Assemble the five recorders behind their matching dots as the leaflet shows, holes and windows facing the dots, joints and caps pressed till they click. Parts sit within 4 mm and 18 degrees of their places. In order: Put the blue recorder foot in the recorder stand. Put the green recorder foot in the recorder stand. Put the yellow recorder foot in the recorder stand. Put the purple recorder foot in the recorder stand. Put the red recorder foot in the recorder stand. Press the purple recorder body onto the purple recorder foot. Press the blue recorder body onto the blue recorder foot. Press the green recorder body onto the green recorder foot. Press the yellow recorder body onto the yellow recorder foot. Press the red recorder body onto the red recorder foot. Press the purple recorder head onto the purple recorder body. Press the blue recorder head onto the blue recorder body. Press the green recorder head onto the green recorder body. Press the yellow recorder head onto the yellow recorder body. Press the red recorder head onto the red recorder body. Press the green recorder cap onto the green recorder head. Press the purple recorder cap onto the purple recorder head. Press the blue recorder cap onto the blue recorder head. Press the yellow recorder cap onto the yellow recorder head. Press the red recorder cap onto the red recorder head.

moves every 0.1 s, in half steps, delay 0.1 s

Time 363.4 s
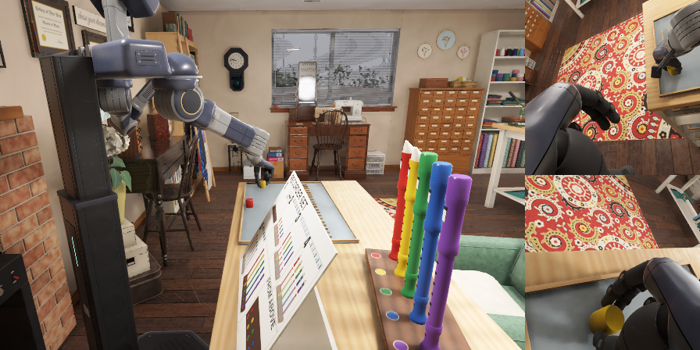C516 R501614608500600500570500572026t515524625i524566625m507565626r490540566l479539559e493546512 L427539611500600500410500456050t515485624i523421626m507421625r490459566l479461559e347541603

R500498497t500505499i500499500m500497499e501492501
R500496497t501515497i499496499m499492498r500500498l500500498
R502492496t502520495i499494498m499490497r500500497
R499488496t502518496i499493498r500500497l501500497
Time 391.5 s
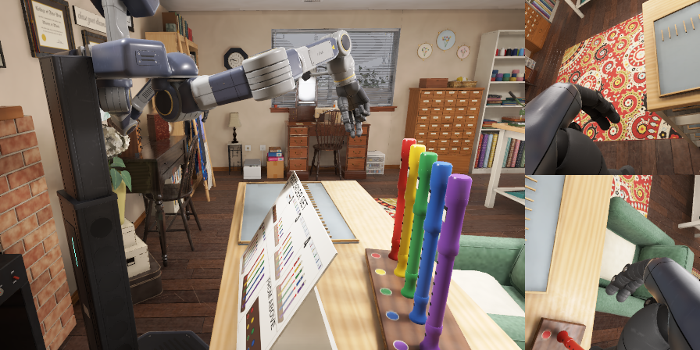C516 R566533481510589455550535579060t515509624i524584625m506585625r490540566l479539560e505495422 L427539610500600500410499456050t515485624i523421626m507421625r490459566l479461559e347541603

R498504516496494498500
R497500503
hold
hold
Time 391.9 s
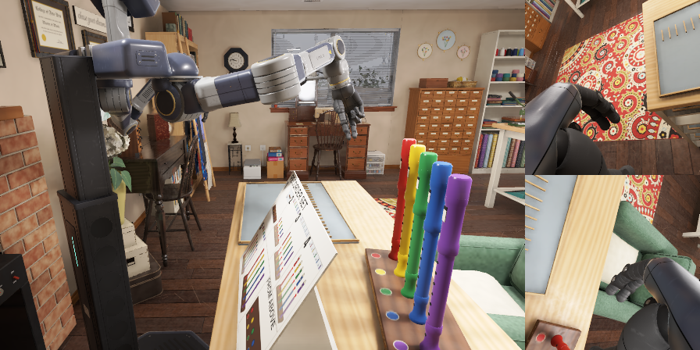C516 R565535486513586451546538580060t515509624i524584625m506585625r490540566l479539560e508497426 L427539610500600500410499456050t515485624i523421626m507421625r490459566l479461559e347541603

hold
hold
R500500500
hold
hold
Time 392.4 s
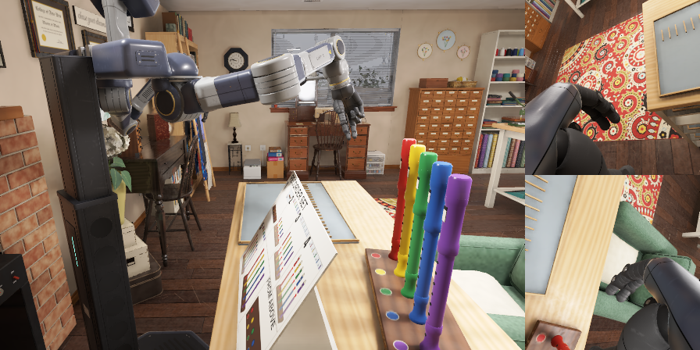C516 R566535486513586451546538580060t515509624i524584625m506585625r490540566l479539560e508497426 L427539610500600500410499456050t515485624i523421626m507421625r490459566l479461559e347541603

hold
hold
hold
hold
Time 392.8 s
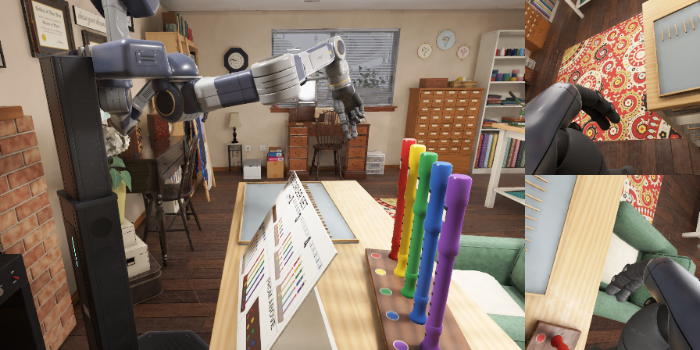C516 R566535486513586451546538580060t515509624i524584625m506585625r490540566l479539560e508497426 L427539610500600500410500456050t515485624i523421626m507421625r490459566l479461559e347541603

hold
hold
hold
hold
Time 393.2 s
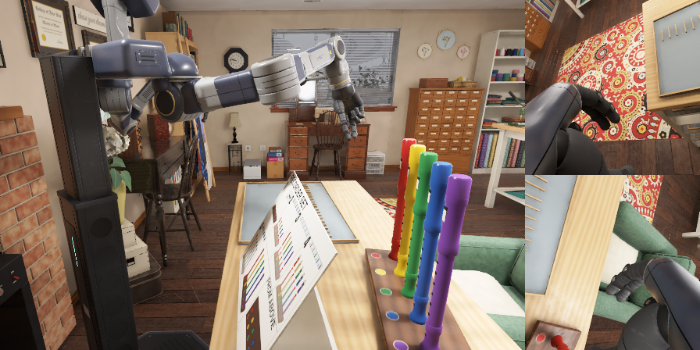C516 R566535486513586451546538580060t515509624i524584625m506585625r490540566l479539560e508497426 L427539610500600500410499456050t515485624i523421626m507421625r490459566l479461559e347541603

done
